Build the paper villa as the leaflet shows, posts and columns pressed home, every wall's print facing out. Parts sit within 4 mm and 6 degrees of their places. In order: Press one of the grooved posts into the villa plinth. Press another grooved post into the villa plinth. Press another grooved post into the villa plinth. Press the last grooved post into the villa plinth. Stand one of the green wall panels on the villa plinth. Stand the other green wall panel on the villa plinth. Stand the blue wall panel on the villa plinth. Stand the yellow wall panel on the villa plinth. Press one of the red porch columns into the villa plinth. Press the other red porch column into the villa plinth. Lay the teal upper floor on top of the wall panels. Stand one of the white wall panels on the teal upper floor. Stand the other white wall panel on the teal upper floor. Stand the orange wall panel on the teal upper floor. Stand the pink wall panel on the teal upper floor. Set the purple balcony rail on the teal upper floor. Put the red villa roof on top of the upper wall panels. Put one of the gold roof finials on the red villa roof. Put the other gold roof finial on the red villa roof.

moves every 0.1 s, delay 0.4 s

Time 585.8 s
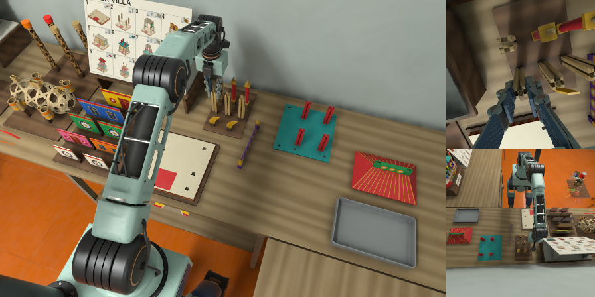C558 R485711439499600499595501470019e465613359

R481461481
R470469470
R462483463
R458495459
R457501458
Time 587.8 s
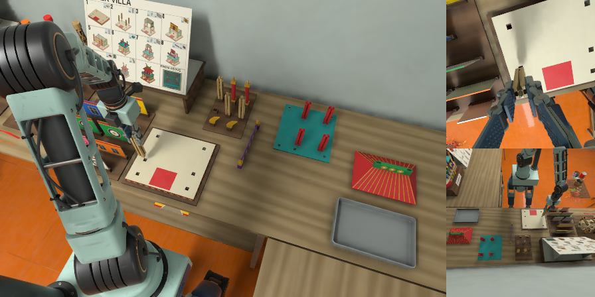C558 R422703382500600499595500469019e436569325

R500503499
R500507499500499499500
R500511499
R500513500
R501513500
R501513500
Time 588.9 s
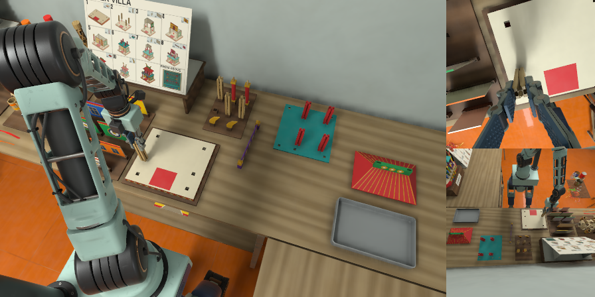C558 R422712382500600499595499470019e434573330

R500501499
R500500500
hold
hold
R500499500500500500517
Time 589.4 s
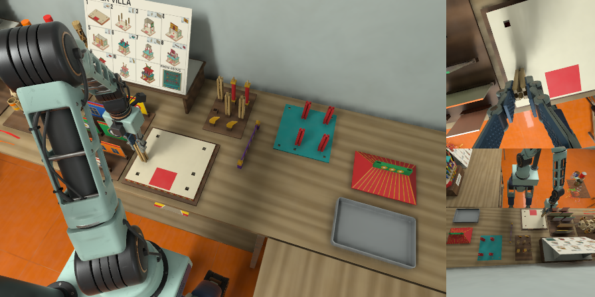C558 R422713382500600499595500470019e434573330

hold
hold
R500500500
hold
hold
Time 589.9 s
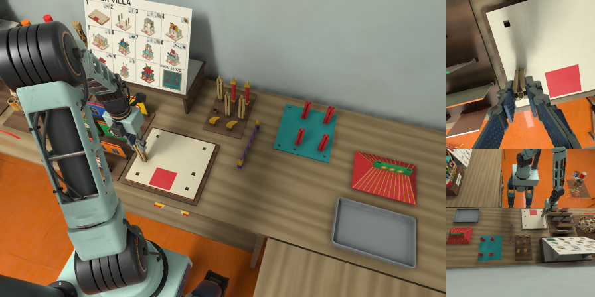C558 R422713382500600499595499470022e434573330

R500495500
R500486500
R500472500
R501456501
R510453507
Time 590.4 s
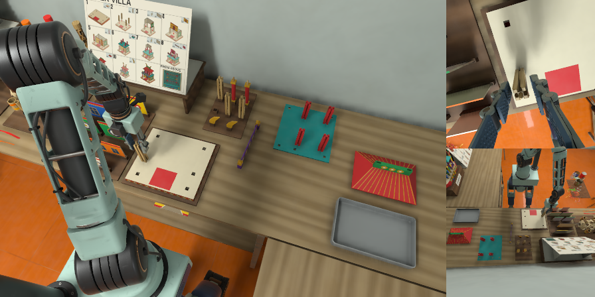C558 R422712382500600499595499470036e434573330

R524461518
R537476529
R545489535
R548498536
R549500536
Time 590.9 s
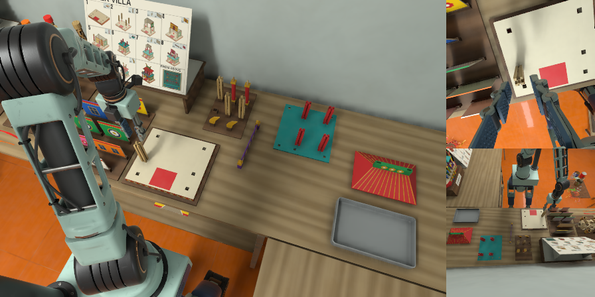C558 R427692385500600500596500470036e439566319

R549500537
R548500537
R548500537
R548500536
R548499536
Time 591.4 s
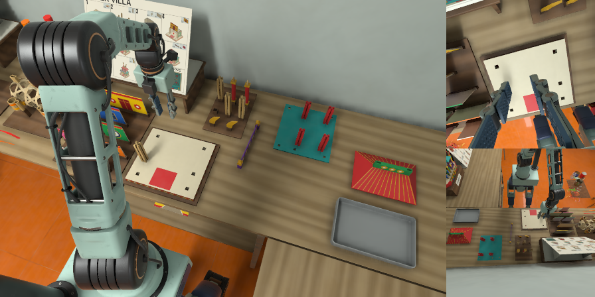C558 R453689404500600499596500470036e448572330

R549499537501501500500
R547501536
R548504536
R538516530
R522535518
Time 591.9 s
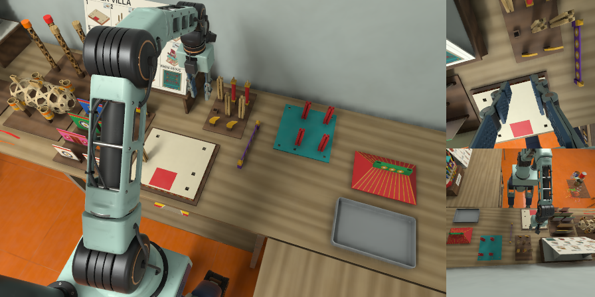C558 R480688423499600499595500470036e461587344

R509543508
R503540503
R500530501
R499520500
R499511500
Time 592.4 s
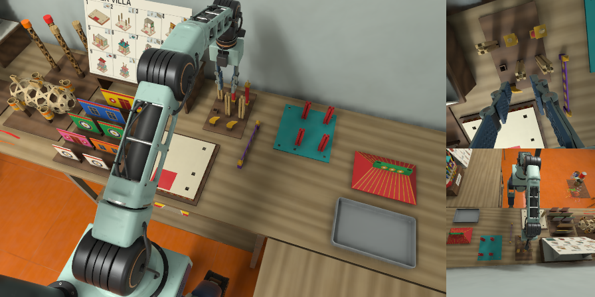C558 R498701435499600499595501470036e471608356

hold
R500501500
hold
hold
R500500500500500500464
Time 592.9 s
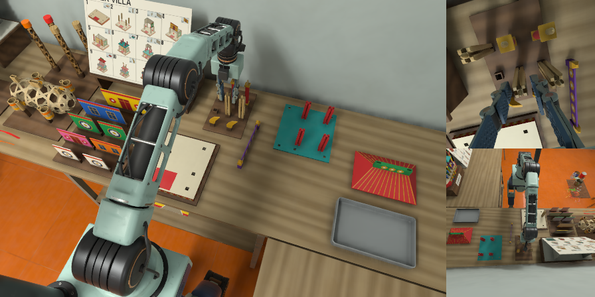C558 R498711435499600499595500470036e471611357

hold
hold
hold
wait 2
R500491500
R500474499
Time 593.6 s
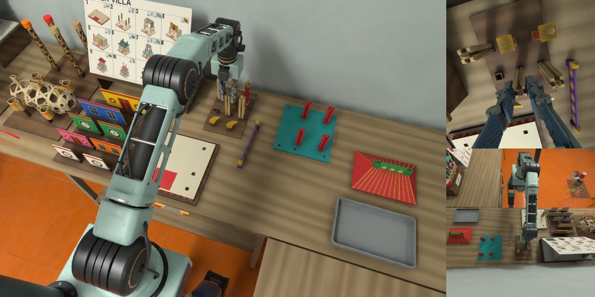C558 R498711435499600500595500470020e471611357

R496459492
R491451479
R485457464
R481472451
R477489444
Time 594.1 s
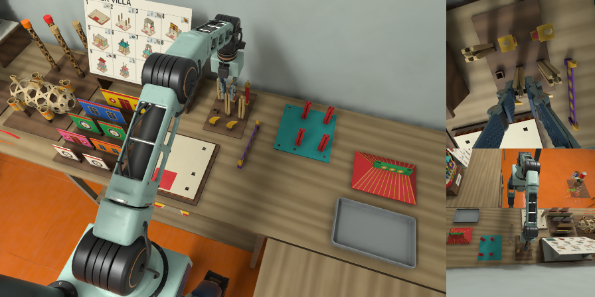C558 R498703434499600500595500470019e470605354

R476502442
R476510442
R476514442498499501500
R476514442
R476514442
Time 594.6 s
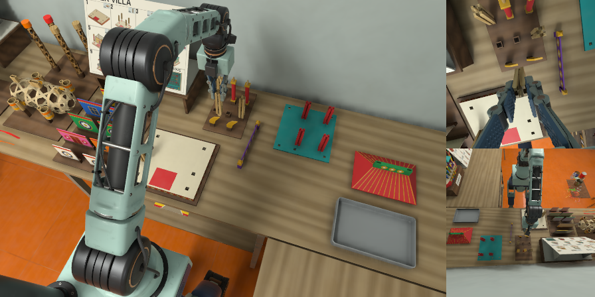C558 R487688411500600501595500470019e462577334

R477514445
R479516450
R485517464
R493518481
R498514495
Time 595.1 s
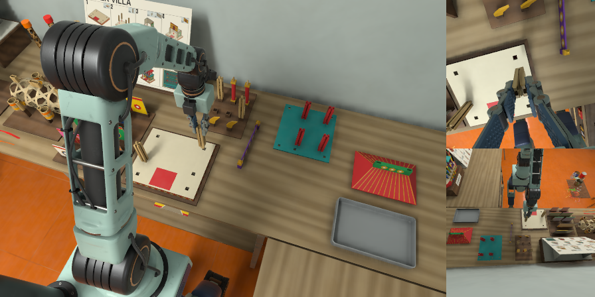C558 R473696380500600500596500470019e456565317

hold
R500501500
hold
hold
R500503500
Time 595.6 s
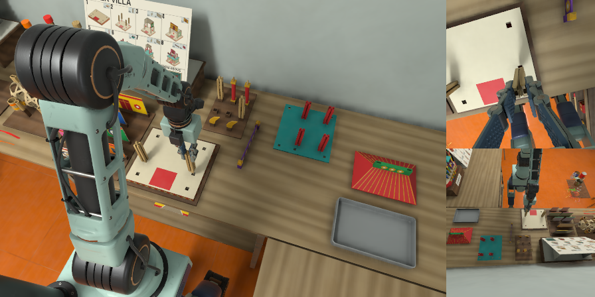C558 R467704367499600499596500470019e455564316

R501507499500501499500
R501510499
R500512500501500500500
R499513500
R500514500
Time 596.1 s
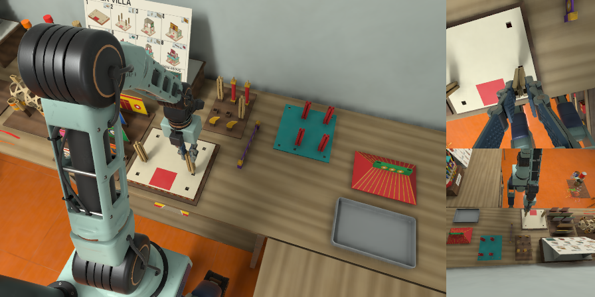C558 R467705367499600499595500470019e455565317

R500513500
R500511500
R500510500
R500511500
R500505500
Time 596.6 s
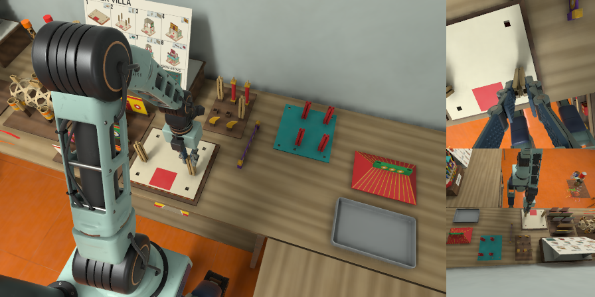C558 R467712367500600500595500470019e456568322

R500500499
R500499499
hold
hold
hold
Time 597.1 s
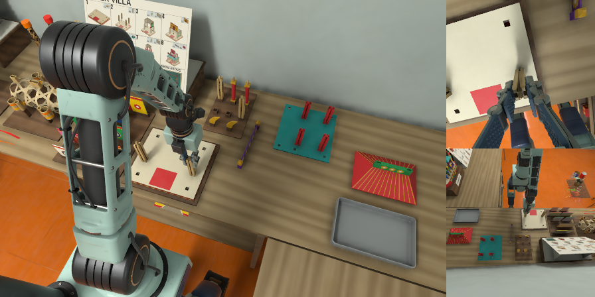C558 R467713367500600500595500470019e456568323

R500499500499500500517
hold
R500499500500500500500
hold
hold
hold
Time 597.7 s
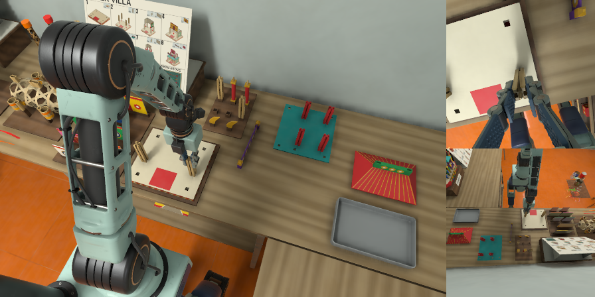C558 R467713367500600499595500470021e456568323

R500495500
R500486500
R501473501
R501458501
R506454509
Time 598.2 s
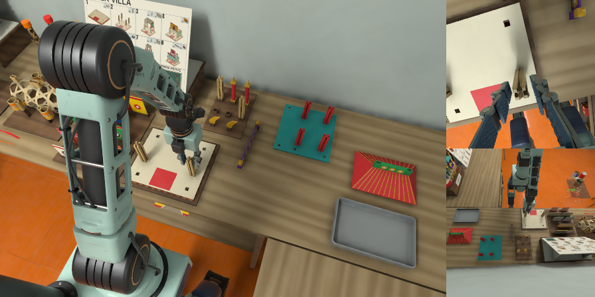C558 R467712367500600499595500470036e456568322

R515461524
R525475539
R530489547
R532497551
R532500552
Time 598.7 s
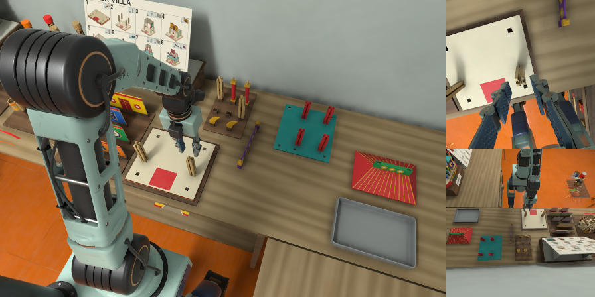C558 R470692372500600500595500470036e454562310

R532500551
R532500550
R532500551
R532500551
R531501549501500500500
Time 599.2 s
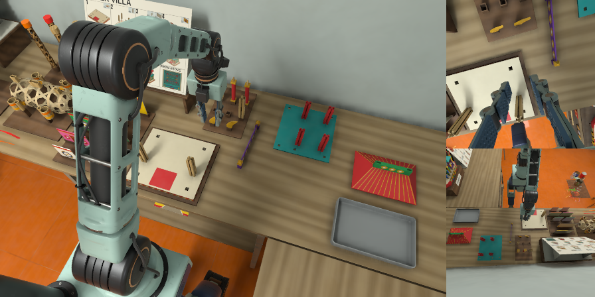C558 R488689398499600499595500470036e463573329

R530504547
R525513540
R515531525
R507543512
R502541505
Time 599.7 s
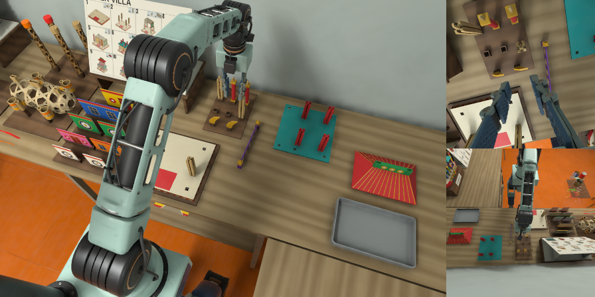C558 R506689424498600498595501470036e474596348

R500532501
R499522500
R499513500
R500505500
hold
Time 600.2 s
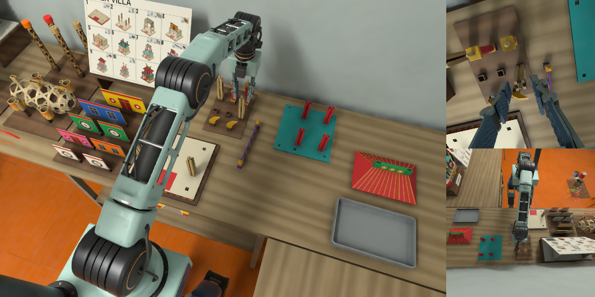C558 R511707431499600499595501470036e478612355

hold
R500500501500500500464
hold
R500500500
hold
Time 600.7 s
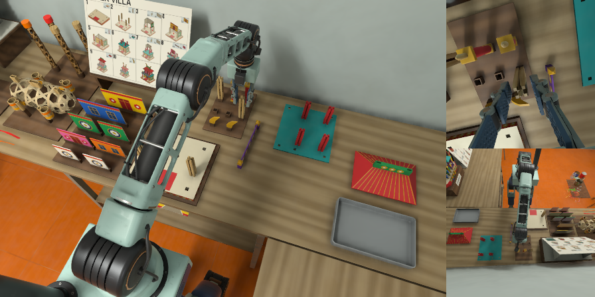C558 R511711431499600499595501470036e478613355

hold
hold
R500499500
R499487500
R498471499
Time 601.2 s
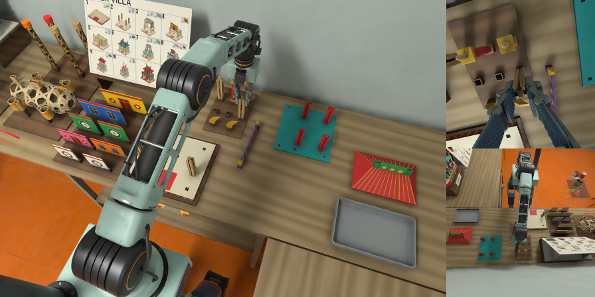C558 R511711431499600499595501470019e478613355

R487459495
R473457491
R459462487
R451472484
R446486482
